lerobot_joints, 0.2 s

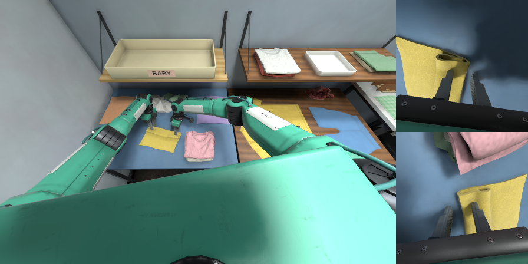R joints 60 1 -99 45 94 -64 -24, 600 45 22, -23 22 -95, -87 40 30, 34. L joints 52 6 -51 28 47 -88 -100, 671 206 21, -30 3 -95, 86 -42 -29, 32. Torso joints 793. Base. Camera 123 -12 807, 49 -9 -87, -18 -98 0
{"right_j1.pos": 60.5, "right_j2.pos": 1.3, "right_j3.pos": -98.6, "right_j4.pos": 45.2, "right_j5.pos": 94.2, "right_j6.pos": -63.6, "right_j7.pos": -23.8, "right_grip.pos": 31, "left_j1.pos": 52.4, "left_j2.pos": 6.5, "left_j3.pos": -51.1, "left_j4.pos": 27.6, "left_j5.pos": 47.2, "left_j6.pos": -87.8, "left_j7.pos": -100.0, "left_grip.pos": 29, "t1.pos": 792.8, "forward.pos": 0.0, "left.pos": 0.0, "turn_left.pos": 0.0}

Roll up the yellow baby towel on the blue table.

{"right_j1.pos": 60.4, "right_j2.pos": 1.1, "right_j3.pos": -98.5, "right_j4.pos": 44.9, "right_j5.pos": 94.3, "right_j6.pos": -63.8, "right_j7.pos": -24.0, "right_grip.pos": 29, "left_j1.pos": 52.6, "left_j2.pos": 6.2, "left_j3.pos": -51.1, "left_j4.pos": 26.8, "left_j5.pos": 47.3, "left_j6.pos": -88.0, "left_j7.pos": -100.4, "left_grip.pos": 27, "t1.pos": 792.8, "forward.pos": -0.1, "left.pos": -0.2, "turn_left.pos": 0.0}
